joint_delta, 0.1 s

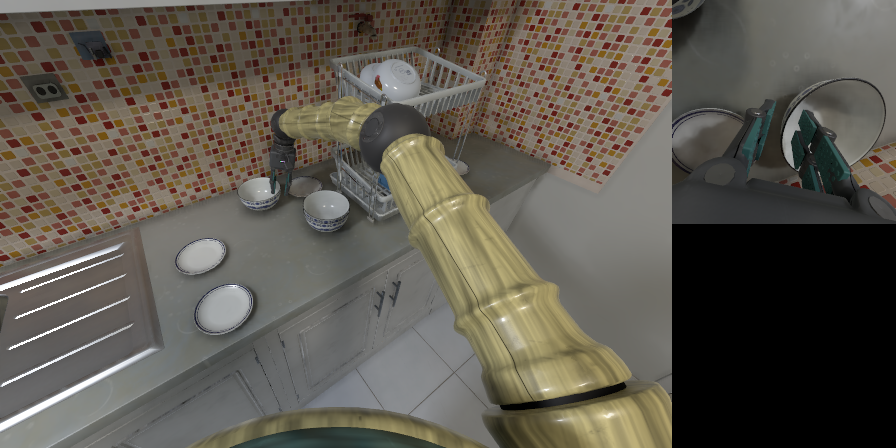R joints 105 -10 38 41 -25 -66 26, 958 184 934, -2 20 -98, -6 98 20, 33. Torso joints 640. Base. Camera 134 -1 1495, 74 -1 -67, -2 -100 0

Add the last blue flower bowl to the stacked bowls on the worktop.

R500503502503502503498467 B500500500
